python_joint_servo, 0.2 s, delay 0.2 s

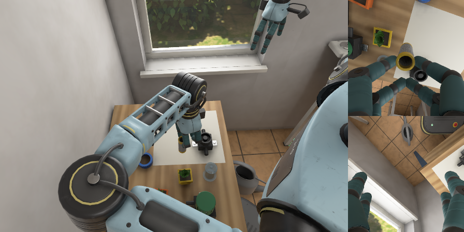R joints 21 107 -1 116 -66 101 115, 349 -398 1114, 0 0 -100, 0 100 0, 112, tips 19 -66 131, 19 66 131, -19 66 131, -19 -66 131. L joints 103 23 -101 111 -81 81 52, 379 21 968, 0 1 -100, 83 -56 -1, 20, tips 19 17 130, 19 -19 131, -19 -6 127, -19 6 127. Torso joints 694. Base. Camera 164 316 1555, 41 -45 -79, -78 -63 -4
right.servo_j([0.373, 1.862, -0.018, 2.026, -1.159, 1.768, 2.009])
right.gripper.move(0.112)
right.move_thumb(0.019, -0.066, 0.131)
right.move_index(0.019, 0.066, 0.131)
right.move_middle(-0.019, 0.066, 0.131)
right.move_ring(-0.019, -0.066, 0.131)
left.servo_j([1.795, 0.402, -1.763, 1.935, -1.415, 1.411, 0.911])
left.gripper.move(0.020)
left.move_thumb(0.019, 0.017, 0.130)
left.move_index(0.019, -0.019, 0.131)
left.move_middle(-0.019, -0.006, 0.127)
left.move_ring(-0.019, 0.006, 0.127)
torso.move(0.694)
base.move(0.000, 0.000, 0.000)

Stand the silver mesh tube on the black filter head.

right.servo_j([0.373, 1.862, -0.017, 2.027, -1.157, 1.768, 2.010])
left.servo_j([1.725, 0.039, -1.760, 1.671, -1.439, 1.376, 1.099])
left.gripper.move(0.006)
left.move_thumb(0.019, 0.002, 0.124)
left.move_index(0.019, 0.004, 0.121)
left.move_middle(-0.019, 0.004, 0.122)
left.move_ring(-0.019, -0.004, 0.122)
